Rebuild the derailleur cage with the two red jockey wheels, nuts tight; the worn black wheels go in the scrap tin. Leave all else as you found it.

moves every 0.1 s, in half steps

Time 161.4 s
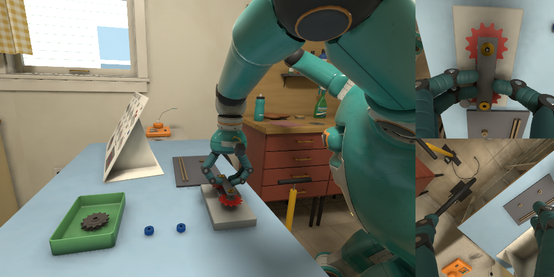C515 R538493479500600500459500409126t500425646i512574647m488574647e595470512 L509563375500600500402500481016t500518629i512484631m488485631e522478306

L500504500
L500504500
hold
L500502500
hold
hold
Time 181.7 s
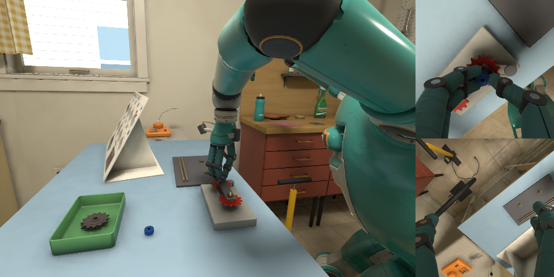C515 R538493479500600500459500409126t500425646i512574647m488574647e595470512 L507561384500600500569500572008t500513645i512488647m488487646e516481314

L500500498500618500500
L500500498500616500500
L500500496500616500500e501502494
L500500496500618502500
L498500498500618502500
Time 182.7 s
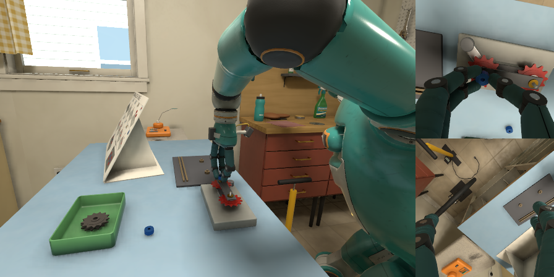C515 R538493479500600500459500409126t500425646i512574647m488574647e595470512 L507561383500600500533500406008t500513645i512487647m488488646e516484312

hold
hold
Lt500491496i500508497m500506498
L500500500500494500500t500497499i500503499m500502499
L500500500500472500500t500501500i500499500m500499500
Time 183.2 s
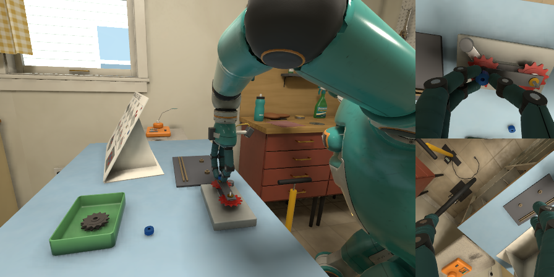C515 R538493479500600500459500409126t500425646i512574647m488574647e595470512 L507561383500600500532500405009t500514645i512487647m488487646e516484312

L500500500500444500500t500502500i500498500m500498500
L500500502500414500500t500503500i500496500m500497500e500494502
L502500502500394500500t500504500i500496500m500496500
L502500502502384500500t500505500i500495500m500496500e502490504
L502502502502382500500i500497500
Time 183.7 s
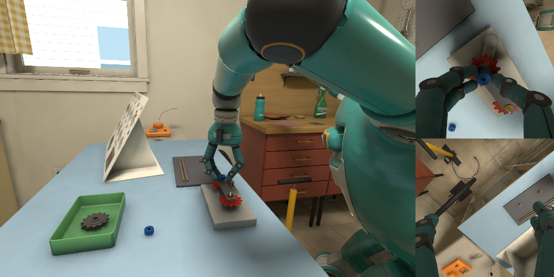C515 R538494479500600500459500409126t500425646i512574647m488574647e595470512 L507561384500600500595500468020t500519645i512481647m488482646e516483312

L500500504500382498500t500502500
L500500504500384498500i500500499
L498500502500382500500e500492504
L498500502502382500500
L498500502502382500500e502490504
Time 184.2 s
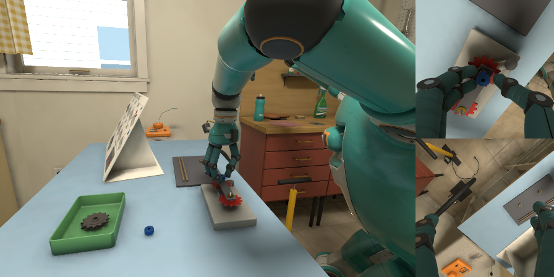C515 R538493479500600500459500409126t500425646i512574647m488574647e595470512 L507561385500600501571499570022t500520646i512481646m488481646e516481313

L498500500500382500500
L498498500500382500500
L496500500500384500500e501492506
L496500500500384500500
L498500500502382500500
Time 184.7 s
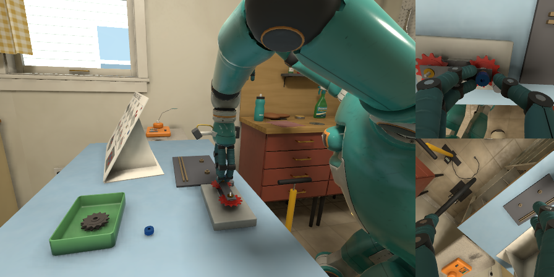C515 R538493479500600500459500409126t500425646i512574647m488574647e595469512 L506561385500600500468500595022t500520646i512481646m488481646e517479314

L498502498502382500500e502494504
L498500498500382500500
L500498498500384498500
L500500496500384498500e504488500
L500500496500382500500
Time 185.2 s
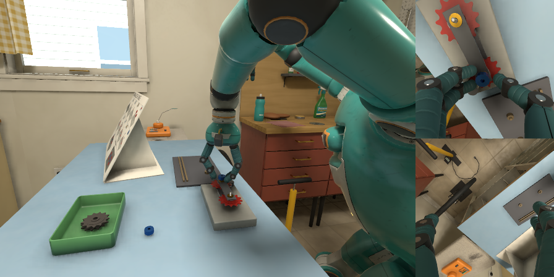C515 R538493479500600500459500409126t500425646i512574647m488574647e595470512 L506561384500600500401500514022t500520646i512481646m488481646e517477315

L500500498500380500500
L502500498500382500500e502492502
L500500498500384500500
L502500498502384500500
L502502498502390500500e504492502
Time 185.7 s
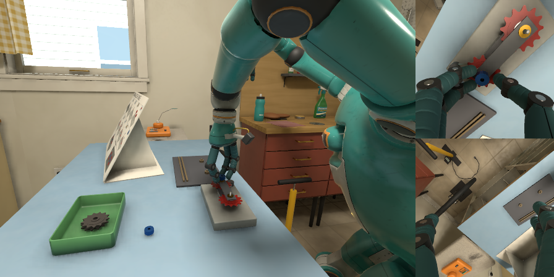C515 R538494479500600500459500409126t500425646i512574647m488574647e595470512 L506561383500600500435500424022t500520646i512481646m488481646e518476315

L502500500500432500500
L502498502500476500500
hold
hold
Lt500496500i500503500m500504500
L498500498t500495500i500504500
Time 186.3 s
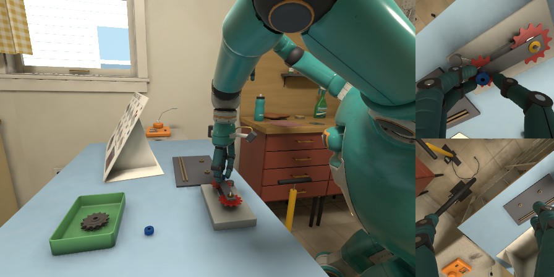C515 R538493479500600500459500409126t500425646i512574647m488574647e595470512 L507561383500600500461500408019t500519646i512482646m488483646e518474315

Lt500495500m500505500
Lt500495500i500504500m500505500
Lt500495500i500499500m500505500
L500502500500504500500t500495500i500499500m500499500
L500502500500528500500t500498499i500502499m500502499
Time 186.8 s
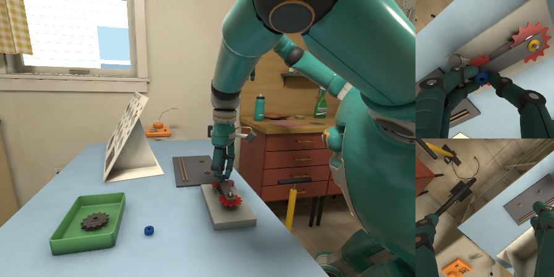C515 R538493479500600500459500409126t500425646i512574647m488574647e595470512 L506561383500600500460500408011t500513646i512483646m488486647e518475315

L500500500500556500500t500493496i500507498m500506497
L498500502498584500500t500489494i500510497m500511496
L498500502498606500500t500490495m500510496e496506502
L500500502500616500500t500490495m500510496
L500500502500618500500t500489495i500508497e498504500
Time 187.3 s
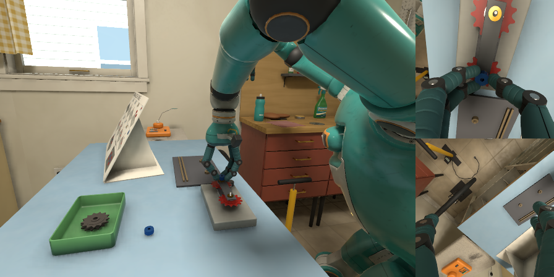C515 R538493479500600500459500409126t500425646i512574647m488574647e595470512 L506561384500600500406500467008t500512645i512486646m488487646e518477315

L500500502500618500500
L500500502498618502500
L500500500500618502500e500504498
L500500500500618500500
L500500500498616500500
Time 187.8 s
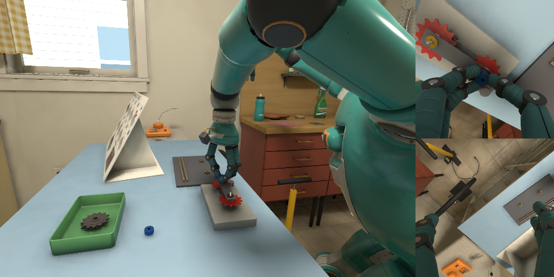C515 R538494479500600500459500409126t500425646i512574647m488574647e595470512 L506561385500600500429500570008t500512645i512486646m488487646e517478315

L500500500500616502500
L502500500500618502500e500504498
L500500498500618500500
L500498498498618500500
L500498498500616502500e500506498
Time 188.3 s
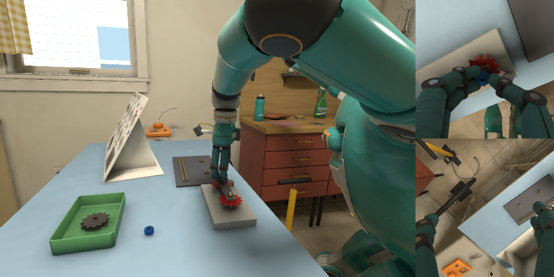C515 R538493479500600500459500409126t500425646i512574647m488574647e595470512 L507561385500600500542500591008t500512645i512486646m488488646e516481314

L500500498500618502500
L500500496500616500500e502502496
L498500496500618500500
L498498496500618502500
L498498496500618502500e501504494
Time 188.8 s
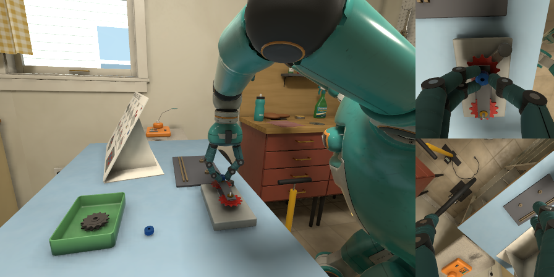C515 R538493479500600500459500409126t500425646i512574647m488574647e595470512 L508561384500600500600500502008t500513645i512486646m488488646e516482313

L498500498500618500500
L496500498498616500500
L496498498500616502500e500504500
L496498498500618502500
L496500498500610500500
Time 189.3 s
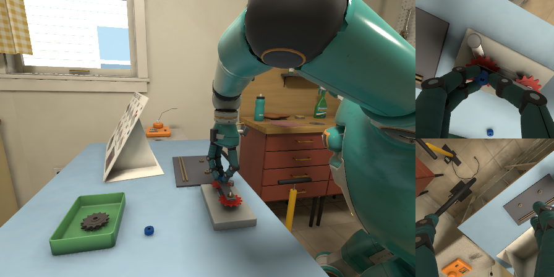C515 R538493479500600500459500409126t500425646i512574647m488574647e595470512 L507561383500600500547500412008t500512645i512486646m488488646e516484312

L498500500500568500500
L498498500500524500500
Lt500490496i500506498m500507498
Lt500492497i500504499m500505499
Lt500493498
Lt500498499i500502499m500502499
L500500500500496500500t500501500i500500499m500500499
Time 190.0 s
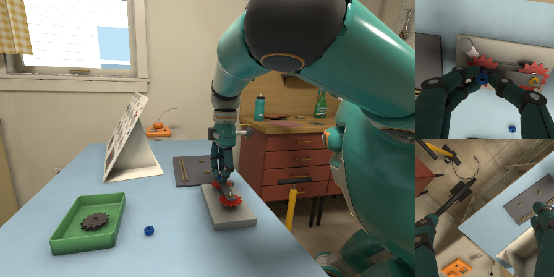C515 R538493479500600500459500409126t500425646i512574647m488574647e595470512 L507561383500600500529500404009t500513645i512486646m488487647e516485311

L500500500500474500500t500502499i500498499m500498499e502492500
L500500502500444500500t500503500i500497500m500497500
L502500502500414500500i500497500m500497500
L502500502500394500500t500502500e500494502
L502500502502386500500i500499500
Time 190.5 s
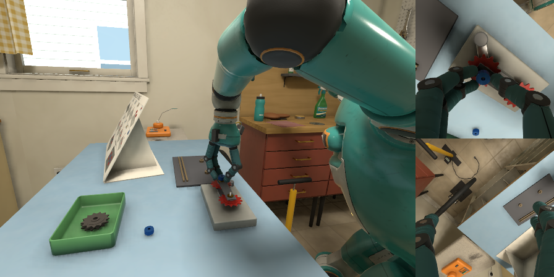C515 R538493479500600500459500409126t500425646i512574647m488574647e595470512 L507561383500600500579500438016t500517645i512482646m488484646e516483312

L502500504502384500500i500501500e501494506
L502502502500382498500t500501500m500499500
L500500502500382498500t500502500i500500501e501492506
L498500502502384500500m500498500
L498500502500384500500
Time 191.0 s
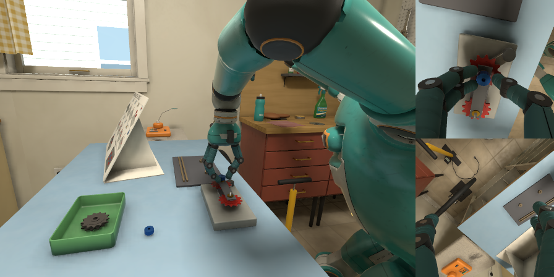C515 R538493479500600500459500409126t500425646i512574647m488574647e595470512 L507561384500600500590500543019t500519645i512482646m488483646e516482313

L498500502500382500500i500499500e501490506
L498500502500382500500
L498500500500384500500
L496500500502384500500e502494500
L496500500502382500500
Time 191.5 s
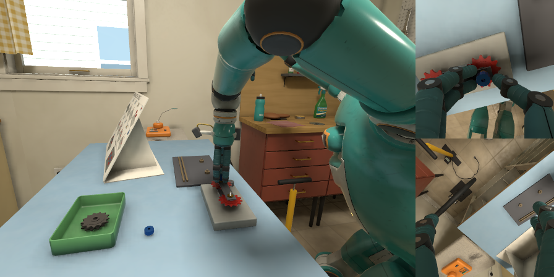C515 R538493479500600500459500409126t500425646i512574647m488574647e595470512 L507561385500600500502500600021t500519645i512481646m488481646e517480314

L498500500500382500500e502488504
L498500498500382498500
L498498498500382500500
L498500496500382500500e502492502
L500502496500384500500
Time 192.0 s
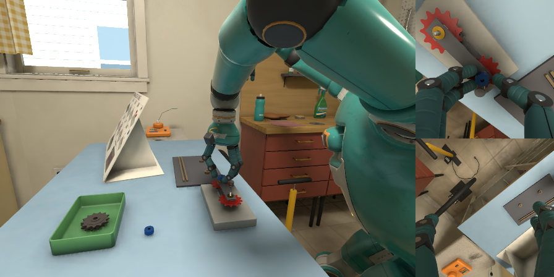C515 R538493479500600500459500409126t500425646i512574647m488574647e595470512 L506561384500600500411500545021t500519645i512481646m488481646e517478315

L500500498502384500500
L502500498502382500500e504492502
L502500498500382500500
L502500498500382498500
L502500498502382498500e504490502
